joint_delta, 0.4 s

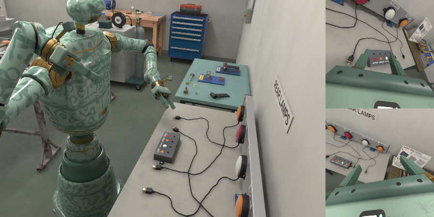R joints 4 75 69 141 -123 115 -34, 336 -376 515, 86 12 -49, 36 -83 43, 110. L joints 73 64 -100 130 12 -36 -71, 460 144 174, 66 -56 -50, -38 -82 42, 56. Torso joints 342. Base. Camera 670 -962 792, -19 85 -49, 97 25 6

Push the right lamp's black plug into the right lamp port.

R500500500499500500499500 L665414381455826381368500 B500500500
